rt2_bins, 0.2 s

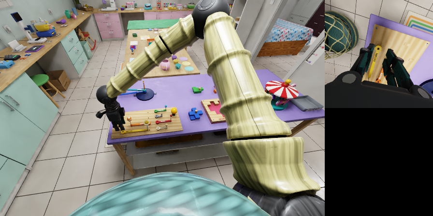R 602 96 82, 0 0 -100, 99 -15 0, 34. Base. Camera 127 -23 678, 66 -19 -73, -28 -96 0

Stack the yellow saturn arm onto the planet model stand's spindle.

0 127 128 120 128 128 128 178 128 128 128
